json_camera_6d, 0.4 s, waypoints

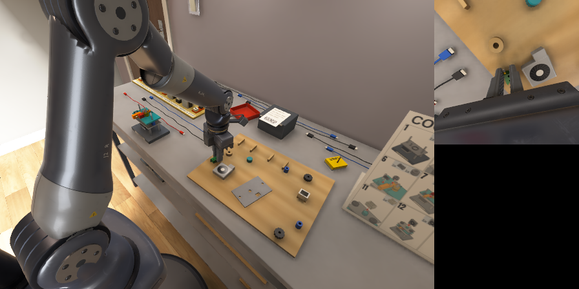R 3 41 695, 1 74 67, 53 57 -63, 14. Base. Camera 522, 0 -74 -67
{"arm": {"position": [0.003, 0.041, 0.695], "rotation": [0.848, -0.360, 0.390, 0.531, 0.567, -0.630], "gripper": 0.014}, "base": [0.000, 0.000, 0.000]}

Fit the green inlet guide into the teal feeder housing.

{"arm": {"position": [-0.095, -0.061, 0.702], "rotation": [0.795, -0.409, 0.447, 0.606, 0.535, -0.588], "gripper": 0.007}, "base": [0.000, 0.000, 0.000]}
